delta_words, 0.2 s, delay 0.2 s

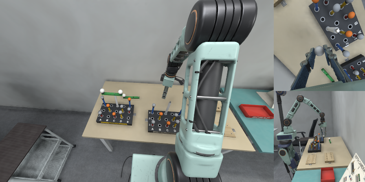R 203 580 494, 0 100 -1, -38 -1 -93, 29. Base. Camera 757, 0 74 67, 100 0 0

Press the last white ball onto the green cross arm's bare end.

R left 83 down 42 away 45 ccw 9 close 28 B500500500
